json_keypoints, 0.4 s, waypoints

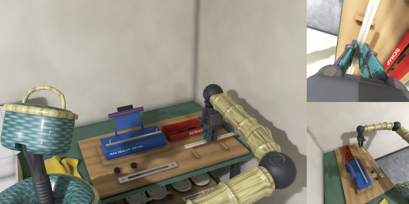R 794 -351 921, 0 0 -100, 77 64 0, 17. Camera -472 -502 1777, 84 28 -47, 30 -95 -3
{"arm": {"points": [793.5, -351.0, 1040.7, 779.5, -362.4, 920.7, 807.8, -338.7, 920.8]}}

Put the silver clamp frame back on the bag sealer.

{"arm": {"points": [764.7, -274.2, 1081.0, 757.3, -279.9, 961.0, 772.6, -267.0, 961.1]}}
